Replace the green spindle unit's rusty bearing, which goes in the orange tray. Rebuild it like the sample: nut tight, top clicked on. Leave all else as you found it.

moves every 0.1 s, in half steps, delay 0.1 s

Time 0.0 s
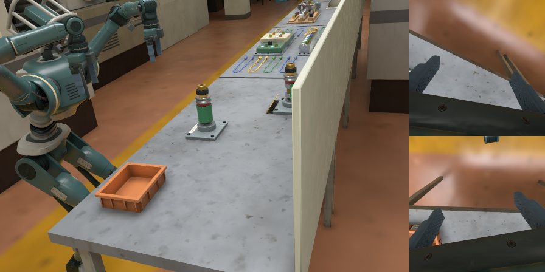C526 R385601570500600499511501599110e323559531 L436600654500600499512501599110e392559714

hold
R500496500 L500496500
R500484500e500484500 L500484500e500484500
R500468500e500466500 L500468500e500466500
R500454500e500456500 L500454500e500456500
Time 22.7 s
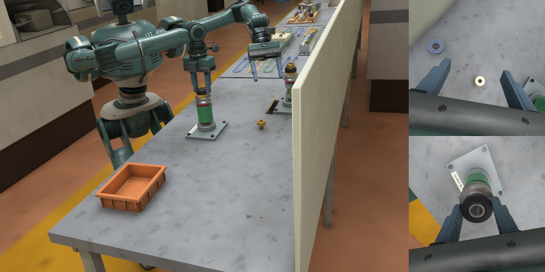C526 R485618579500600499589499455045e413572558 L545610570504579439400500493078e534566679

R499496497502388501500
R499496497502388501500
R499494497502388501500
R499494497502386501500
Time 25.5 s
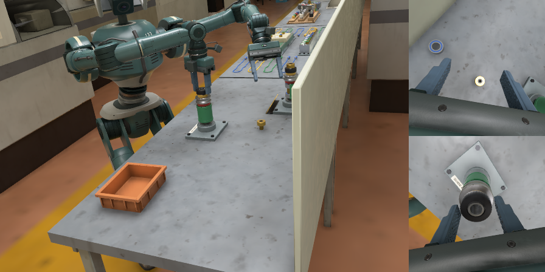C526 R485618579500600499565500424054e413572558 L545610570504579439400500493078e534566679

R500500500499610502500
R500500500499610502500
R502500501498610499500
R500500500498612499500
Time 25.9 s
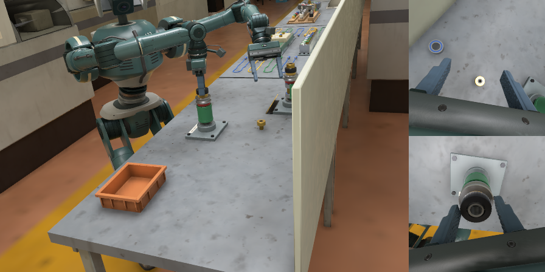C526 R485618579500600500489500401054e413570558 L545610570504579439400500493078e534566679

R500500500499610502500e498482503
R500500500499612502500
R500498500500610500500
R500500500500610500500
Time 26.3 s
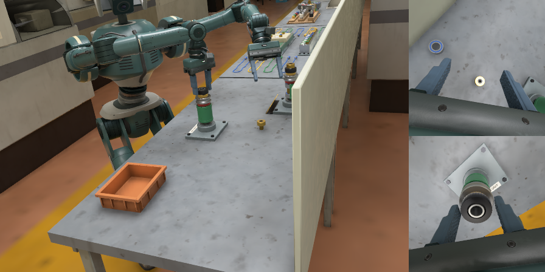C526 R485618579499600499420499440054e413567558 L545610570504579439400500493078e534565679

R500500500500610500500
R501500503499610502500
R500500500499610502500
R500500500499610502500
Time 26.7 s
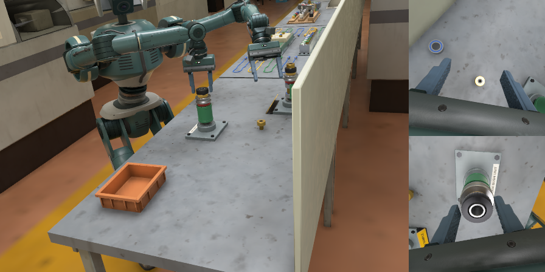C526 R485618579500600500402500518054e413565559 L545610570504579439400500493078e534565679

R500498500498610499500
R500500500500602500460
R500500500500564500460
R500500500500516500460
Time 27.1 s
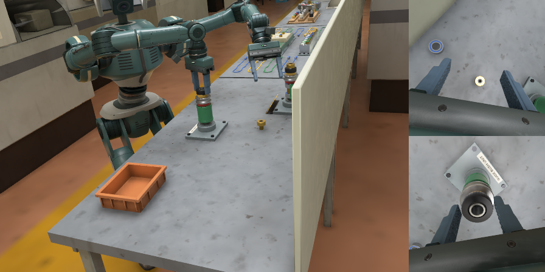C526 R485618579500600500440500580048e412562560 L545610570504579439400500493078e534565679

R501500498500458500460
R501500498500412500490
R501500498500390500490
R501498498501386498490
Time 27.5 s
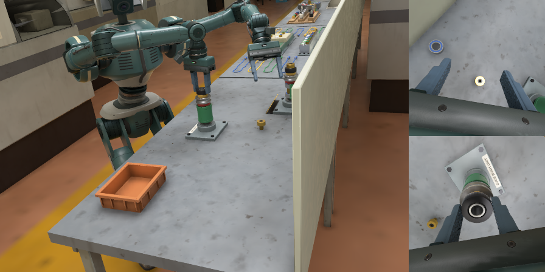C526 R485618579500600500414500552045e412563559 L545610570504579439400500493078e534565679

R501498498501386498500
R500498500501388498500
R500498500501388498500
R500498500503388499500
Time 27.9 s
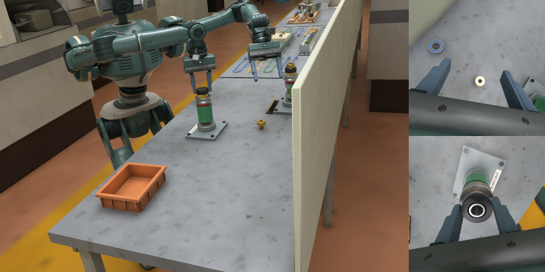C526 R485618579500600499404499472045e413566559 L545610570504579439400500493078e534565679

R500498500503386499500
R498498499503386499500
R498498499503388499500
R498496499503388499500
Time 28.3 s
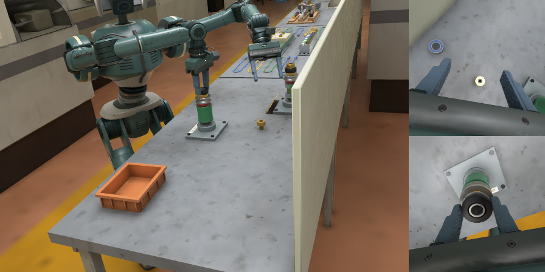C526 R485617579499600499456499410045e413568558 L545610570504579439400500493078e534565679

R498496499503388499500
R498496499503388499500
R499496497503386499500
R498496496504388500500
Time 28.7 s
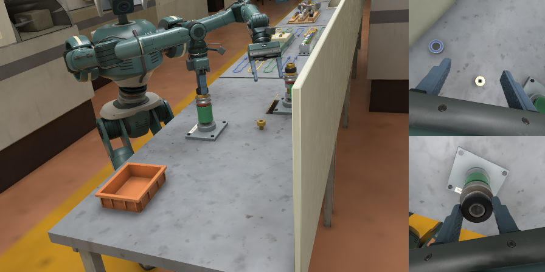C526 R485617579500600498537499407045e414570558 L545610570504579439400500493078e534565679

R498496496504390500500
R498496496503388502500
R498494496502386501500
R498494496502388501500
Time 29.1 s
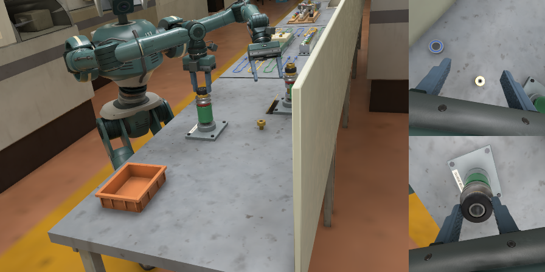C526 R485617579500600499593499464045e413572558 L545610570504579439400500493078e534565679

R498494496502388501500
R498494496502388501500
R499494497500388500500
R499494497500388500500
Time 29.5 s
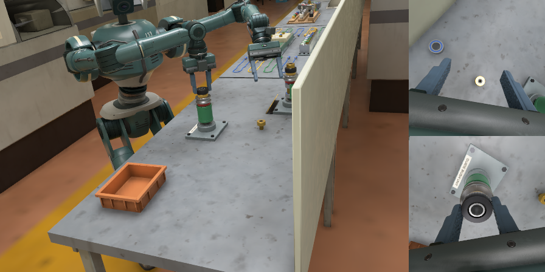C526 R485617579500600500590500544045e414573557 L545610570504579439400500493078e534565679

R499494497500388500500
R499492497503388499500
R499492497503388499500
R499492497503396499500
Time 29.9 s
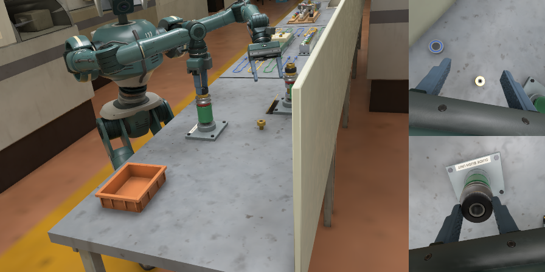C526 R485617579499600499528501596045e414574558 L545610570504579439400500493078e534565679

R499492497501432498500
hold
hold
hold
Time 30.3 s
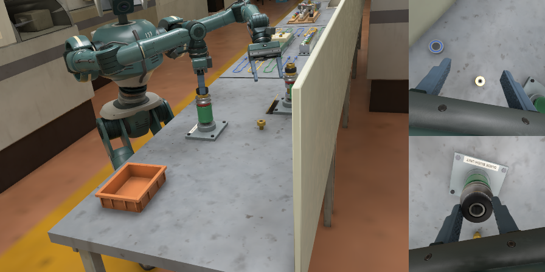C526 R485617579499600499488501599045e414575558 L545610570504579439400500493078e534565679

R499494497501500498510
R499496497501508498509
R499496497500548500500
R502500501500588500500
R502502501500608500500
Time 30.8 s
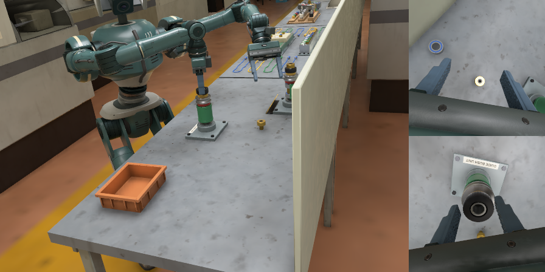C526 R485616579500600499502501600054e414574557 L545610570504579439400500493078e534565679

R499502502500614500500
R499500502499612502500
R500500500499614502500
R500500500499612502500
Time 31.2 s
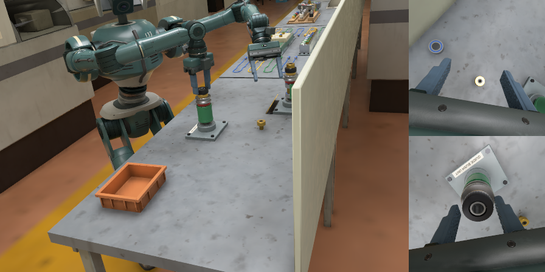C526 R485617579500600500574501567054e414573558 L545610570504579439400500493078e534565679

R500500500500612500500
R500500500498612499500
R500500500497614501500
R500500500499612502500
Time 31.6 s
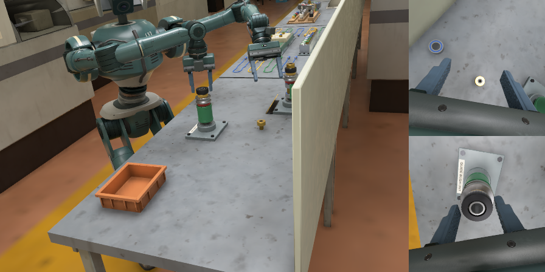C526 R485617579500600500600500491054e414572557 L545610570504579439400500493078e534565679

R500500500500612500500
R501500498498612499500
R500500500499612502500
R499500502499614502500
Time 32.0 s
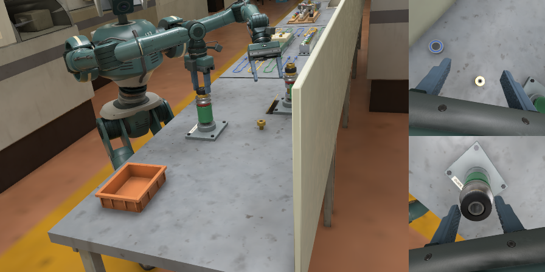C526 R485617579500600500561500421054e413571558 L545610570504579439400500493078e534565679

R500500500498612499500
R501498498498612499500
R500498500500612500500
R502500501499612502500
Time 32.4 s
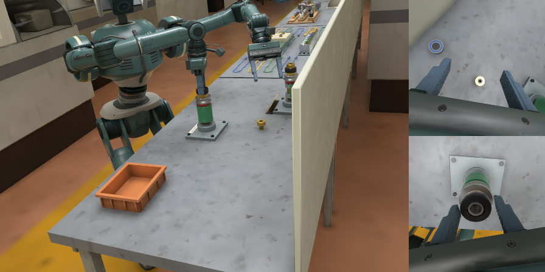C526 R485617579500600500483500401054e413569558 L545610570504579439400500493078e534565679

R500502500499612502500
R500500500499612502500
R500498500500614500500
R500500500500612500500
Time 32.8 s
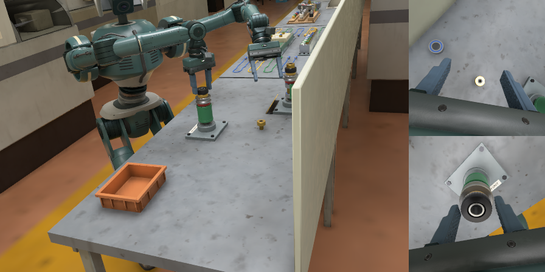C526 R485617579499600500416499446054e413567558 L545610570504579439400500493078e534565679

R500500500497612501500
R500500500499612502500e499480506
R502500501500612500500
R500500500500612500500
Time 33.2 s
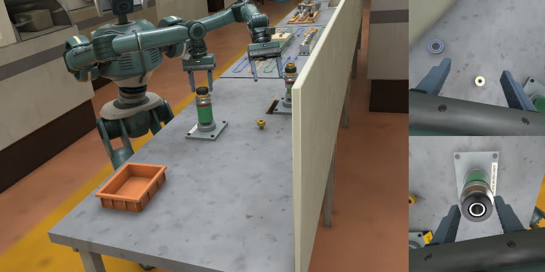C526 R485617579500600500403500525054e413564559 L545610570504579439400500493078e534565679

R500500500499604502460
R500500500499566502460
R502498501500516500460
R501498498501458498490
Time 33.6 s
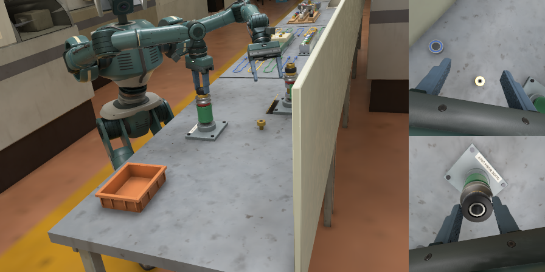C526 R485617579499600500442500581046e413561560 L545610570505579439400500493078e534565679

R501498498501410498490
R501498498501390498490
R501498498501388498500
R501498498501388498500
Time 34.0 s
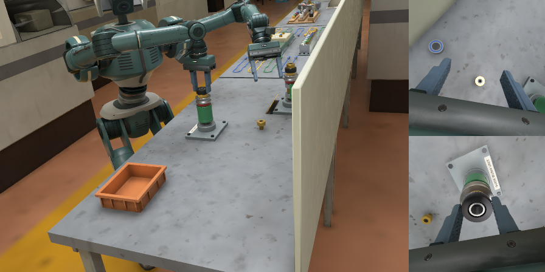C526 R485617579499600500409500542045e413563559 L545610570504579439400500493078e534565679

R501498498501386498500
R500498500501386498500
R500498500501388498500
R500496500503388499500
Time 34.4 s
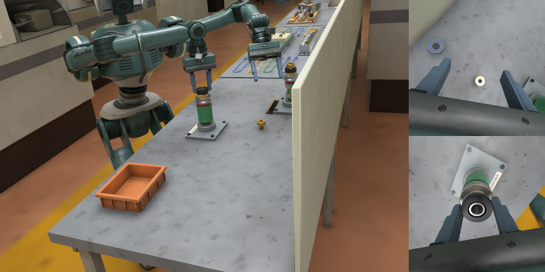C526 R485617579499600499408499461045e413566559 L545610570504579439400500493078e534565679

R498496499503386499500
R498496499503388499500
R498496499503386499500
R498496499504388498500
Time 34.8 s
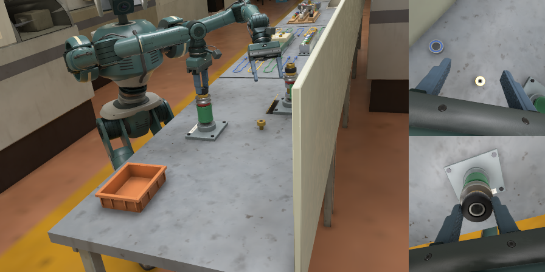C526 R485617579499600499466498406045e413568558 L545610570504579439400500493078e534565679

R498496499503388499500
R499496497504388500500
R498496496504386500500
R498494496503388499500
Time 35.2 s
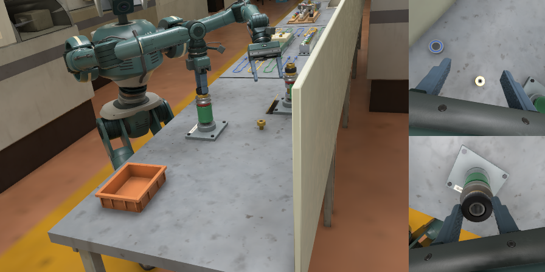C526 R485617579500600499546499411045e414570558 L545610570504579439400500493078e534565679

R498494496502388501500
R498494496502386501500
R498494496502388501500
R498494496502390501500
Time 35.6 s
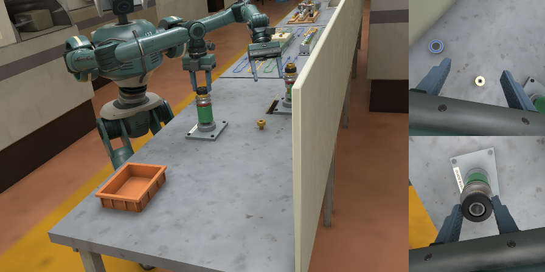C526 R485617579500600500597500475045e413572557 L545610570504579439400500493078e534565679

R499494497500386500500
R499494497500386500500
R499492497500388500500
R499492497501388498500
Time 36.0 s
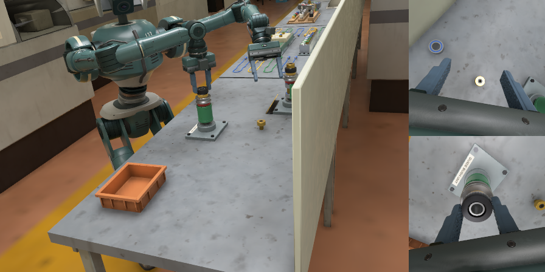C526 R485616579500600500584500554045e414573558 L545610570504579439400500493078e534565679

R499492497501388498500
R499492497503390499500
R499492497503396499500
R499492497503432499500
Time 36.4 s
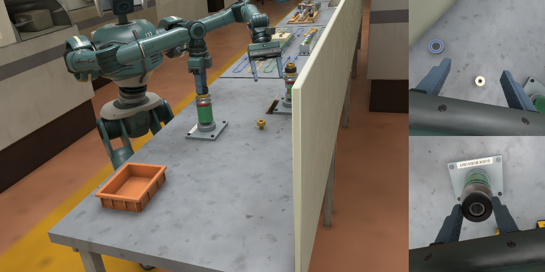C526 R485616579499600499518501598045e414574558 L545610570504579439400500493078e534565679

hold
hold
hold
R499494497501502498510
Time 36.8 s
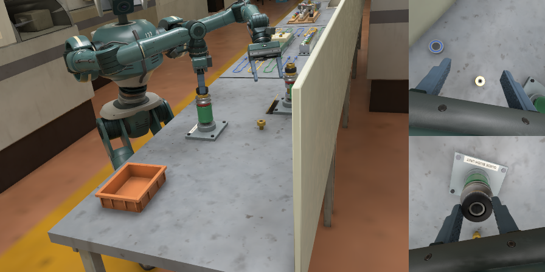C526 R485616579499600499488501599045e414574558 L545610570504579439400500493078e534565679

R499496497501510498509
R499496497500548500500
R500500500502588501500
R501502503500608500500
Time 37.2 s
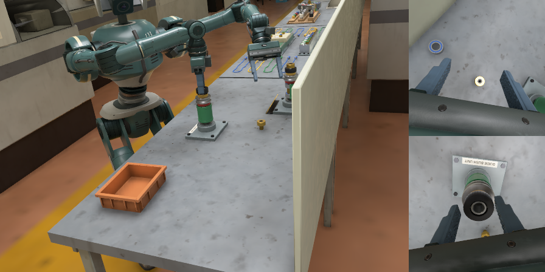C526 R485616579500600499511501599054e414574557 L545610570504579439400500493078e534565679

R500502500499612502500
R500500500499612502500
R500500500499612502500
R500500500498612499500
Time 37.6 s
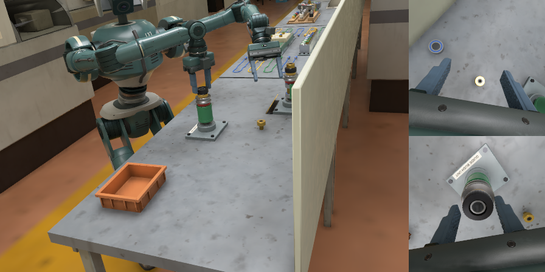C526 R485616579499600500580501559054e414573558 L545610570504579439400500493078e534565679

R500500500498612499500
R500500500499612502500
R500500500499612502500
R501500503500614500500
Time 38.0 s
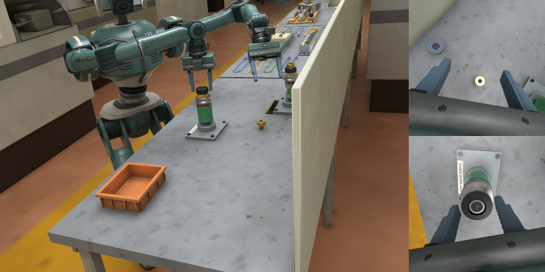C526 R485616579499600500598501482054e414572558 L545610570504579439400500493078e534565679

R500500500498614499500
R500500500499612502500
R500498500499612502500
R500498500500612500500
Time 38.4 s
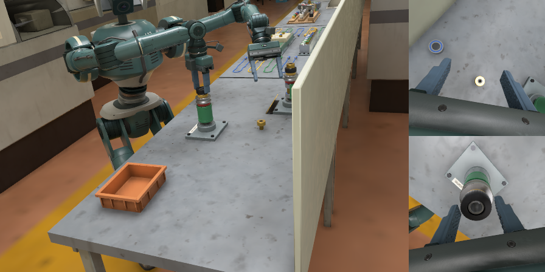C526 R485616579499600500552500415054e414571558 L545610570504579439400500493078e534565679

R500500500498612499500
R500500500497614501500
R500500500499612502500
R500500500500612500500
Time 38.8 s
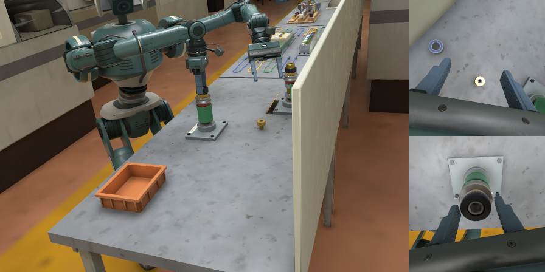C526 R485616579500600499473499404054e413569558 L545610570504579439400500493078e534565679

R500500500500612500500
R500500500499612502500
R502500501499614502500
R502500501499612502500
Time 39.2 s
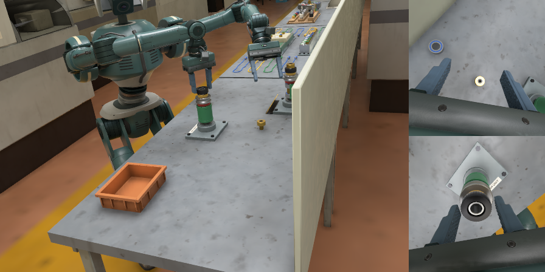C526 R485616579500600500411500455054e413567558 L545610570504579439400500493078e534565679

R500500500499612502500
R500498500498612499500
R500500500498612499500
R500500500500612500500
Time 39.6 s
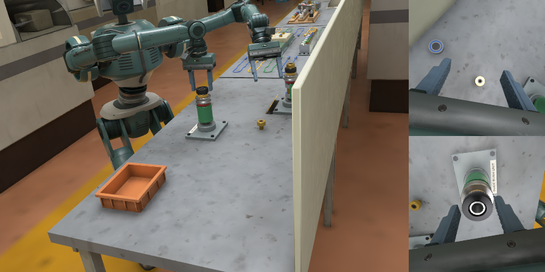C526 R485616579500600499406500535054e413564559 L545610570504579439400500493078e534565679

R500500500499606502460
R500500500499568502460
R500500500500516500460
R501500498501456498490
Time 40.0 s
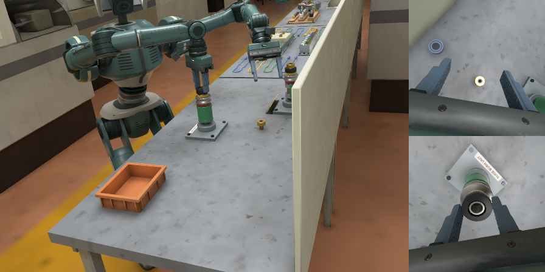C526 R485616579499600499443500582045e413562560 L545610570504579439400500493078e534565679

R501500498501412498490
R501500498501390498490
R501500498501388498500
R501498498500388500500
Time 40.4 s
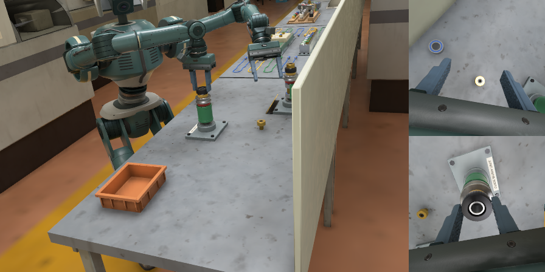C526 R485616579500600500405500532045e413564559 L545610570504579439400500493078e534565679

R501498498500388500500
R501498498501386498500
R499498497503388499500
R499498497503388499500
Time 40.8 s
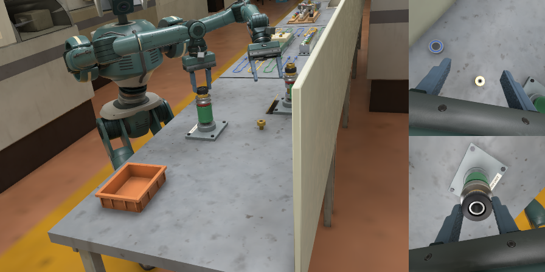C526 R485616579499600499412499452045e413567559 L545610570504579439400500493078e534565679

R499498497501388498500
R499498497501388498500
R499496497503388499500
R499496497503388499500
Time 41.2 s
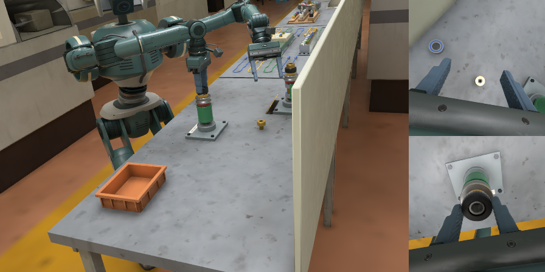C526 R485616579499600499476499403045e414569558 L545610570504579438400500493078e534565679

R499496497504388498500
R499496497504390498500
R499496497504388500500
R499496497503386502500
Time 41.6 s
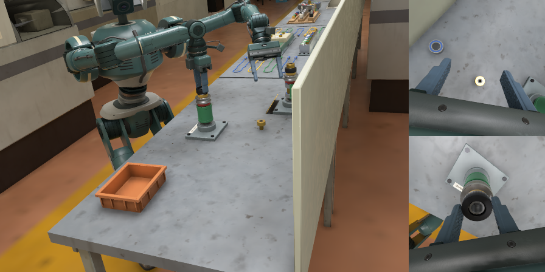C526 R485616579500600499555499416045e413570558 L545610570504579439400500493078e534565679

R499496497502386501500
R499496497502388501500
R499494497502390501500
R499494497502388501500
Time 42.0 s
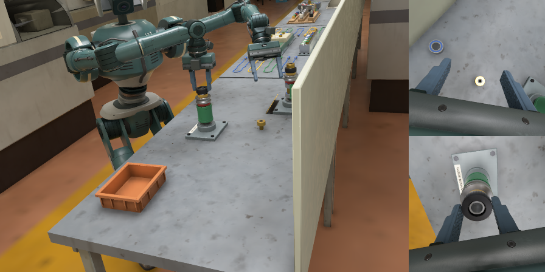C526 R485616579500600499599500484045e414572558 L545610570504579439400500493078e534565679

R499494497502388501500
R499494497502388501500
R499494497502388501500
R499494497501386498500
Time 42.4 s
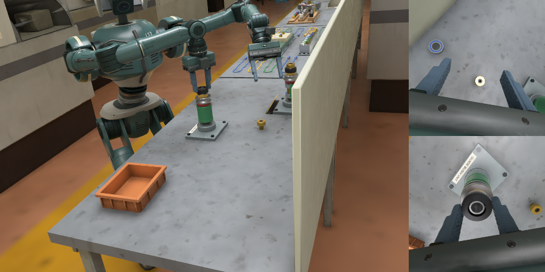C526 R485616579499600500579501562045e414573558 L545610570504579439400500493078e534565679

R499492497501388498500
R499492497501388498500
R499492497503394499500
R499492497503432499500
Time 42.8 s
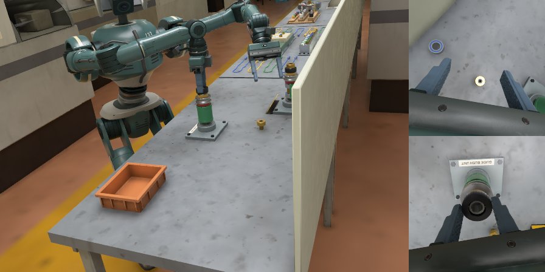C526 R485615579499600499508501600045e414574558 L545610570504579439400500493078e534565679

hold
hold
hold
R499494497501502498510
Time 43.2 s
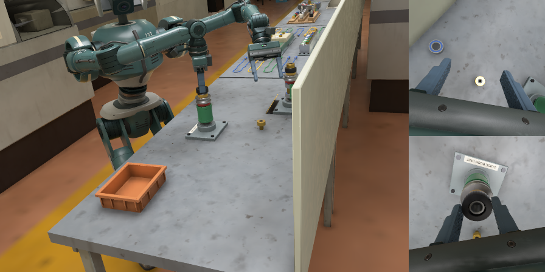C526 R485615579499600499488501599045e414574558 L545610570504579439400500493078e534565679

R499496497501510498509
R500500500502546501500
R499502502502588501500
R499502502499610502500
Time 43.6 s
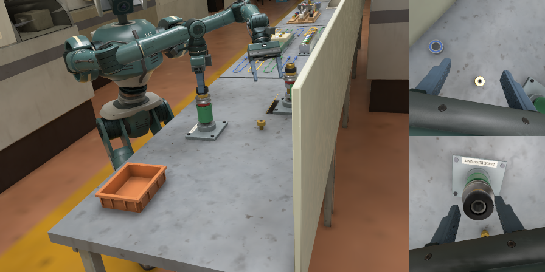C526 R485615579500600500511500599054e414574558 L545610570504579439400500493078e534565679

R500500500499612502500
R502500501500610500500
R500500500498612499500
R500500500497614501500
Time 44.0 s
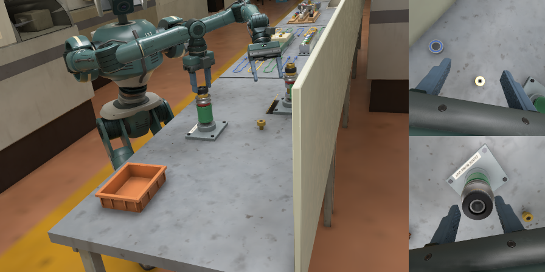C526 R485615579500600500580500560054e414573558 L545610570504579439400500493078e534565679

R500500500499614502500
R500500500499612502500
R500500500500612500500
R500500500498612499500
